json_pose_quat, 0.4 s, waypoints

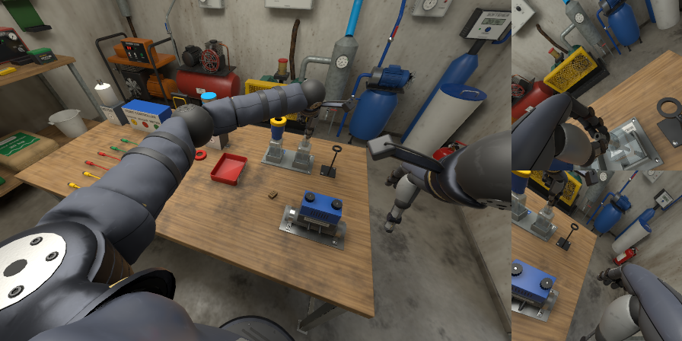R 445 -95 262, 0 0 -100, 100 0 0, 96, tips 15 -12 123, 21 106 124, 4 106 125, -13 107 122, -28 104 102. L 733 148 167, 3 0 -100, -98 -17 -3, 5, tips 15 -35 124, 23 -54 126, 6 -57 125, -10 -42 56, -22 -42 51. Base. Camera 121 38 585, 61 33 -72, 47 -88 0
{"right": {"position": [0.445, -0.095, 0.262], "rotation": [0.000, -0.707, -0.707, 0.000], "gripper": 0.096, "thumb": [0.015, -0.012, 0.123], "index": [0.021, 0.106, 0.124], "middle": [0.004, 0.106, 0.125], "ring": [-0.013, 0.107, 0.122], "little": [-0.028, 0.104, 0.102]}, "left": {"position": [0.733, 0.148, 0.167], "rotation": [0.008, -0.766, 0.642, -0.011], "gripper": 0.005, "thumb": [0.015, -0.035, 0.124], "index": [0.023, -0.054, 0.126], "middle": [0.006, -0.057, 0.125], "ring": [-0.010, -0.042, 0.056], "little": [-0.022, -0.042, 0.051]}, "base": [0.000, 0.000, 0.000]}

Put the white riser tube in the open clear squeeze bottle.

{"left": {"position": [0.733, 0.148, 0.151], "rotation": [0.008, -0.766, 0.642, -0.012], "gripper": 0.000, "thumb": [0.016, -0.046, 0.121], "index": [0.023, -0.049, 0.124], "middle": [0.006, -0.051, 0.123], "little": [-0.021, -0.041, 0.051]}}
